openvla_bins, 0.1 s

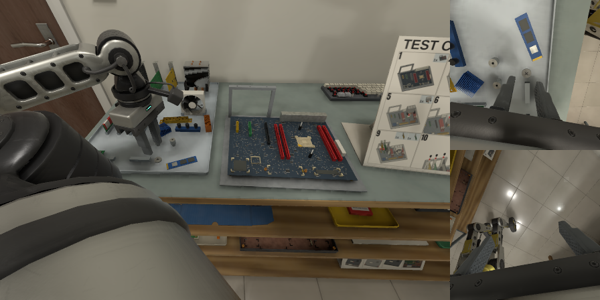R 515 211 -68, 0 71 70, 69 51 -52, 110. L -180 -15 463, 0 71 70, -28 67 -69, 34. Base. Head 46 45. Camera 375, 0 -71 -70

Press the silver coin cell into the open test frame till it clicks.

128 128 128 128 128 128 255 128 129 129 128 128 128 78 128 128 128 128 128
